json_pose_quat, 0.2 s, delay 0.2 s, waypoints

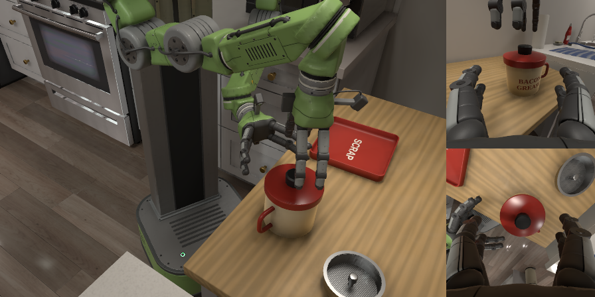R 579 -10 182, 0 0 -100, 88 -47 0, 126, tips 18 -74 147, 18 74 147, -18 74 147, -18 -74 147. L 476 6 91, 99 -16 -5, -16 -99 0, 126, tips 18 74 147, 18 -74 147, -18 -74 147, -18 74 147. Base. Camera 1003 -410 662, -68 36 -64, 47 88 0
{"right": {"position": [0.579, -0.010, 0.182], "rotation": [0.000, -0.859, -0.513, 0.003], "gripper": 0.126, "thumb": [0.018, -0.074, 0.147], "index": [0.018, 0.074, 0.147], "middle": [-0.018, 0.074, 0.147], "ring": [-0.018, -0.074, 0.147]}, "left": {"position": [0.476, 0.006, 0.091], "rotation": [0.055, 0.722, -0.056, 0.687], "gripper": 0.126, "thumb": [0.018, 0.074, 0.147], "index": [0.018, -0.074, 0.147], "middle": [-0.018, -0.074, 0.147], "ring": [-0.018, 0.074, 0.147]}, "base": [0.000, 0.000, 0.000]}

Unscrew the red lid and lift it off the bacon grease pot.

{"right": {"position": [0.575, -0.019, 0.152], "rotation": [0.000, -0.882, -0.471, 0.004]}, "left": {"position": [0.503, -0.008, 0.062]}, "base": [0.000, 0.001, 0.000]}
